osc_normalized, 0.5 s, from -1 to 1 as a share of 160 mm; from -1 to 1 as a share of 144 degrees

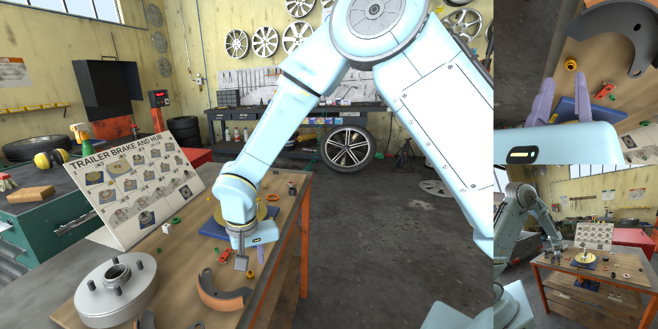R 474 163 63, 0 -1 -100, 42 91 -1, 30. Base. Camera 137 382 451, 76 -55 -36, -61 -79 -8

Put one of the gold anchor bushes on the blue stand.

[0.003, 0.031, -0.044, 0.000, -0.001, -0.001, 0.17, 0.000, 0.000, 0.000]
